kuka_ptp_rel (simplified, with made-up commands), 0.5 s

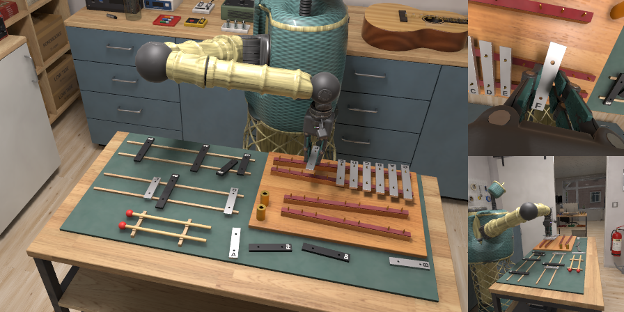R joints 112 34 82 120 107 85 -77, 573 -8 130, 1 -1 -100, -32 -95 1, 23. Torso joints 504. Base. Camera 1680 -252 977, -79 0 -61, -1 100 1

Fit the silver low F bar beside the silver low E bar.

PTP_REL {A1 -2.47, A2 -5.78, A3 -1.07, A4 -0.55, A5 -2.59, A6 -2.80, A7 0.02}
GRIP(13.8)
